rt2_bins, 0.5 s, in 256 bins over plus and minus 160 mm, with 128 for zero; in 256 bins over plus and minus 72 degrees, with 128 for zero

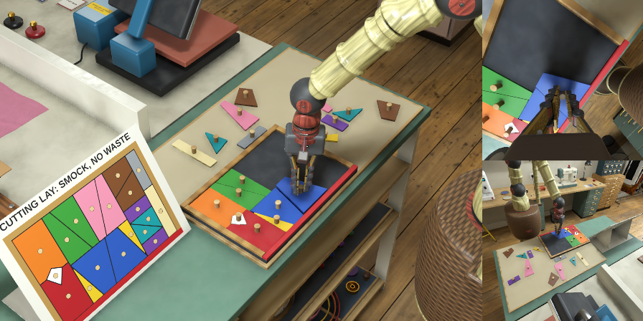R 462 220 62, 0 1 -100, -78 -62 0, 12. Base. Camera -300 1231 1354, 50 -52 -69, -73 -69 -1

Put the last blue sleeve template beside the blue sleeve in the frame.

0 126 130 125 128 128 128 254 128 128 128
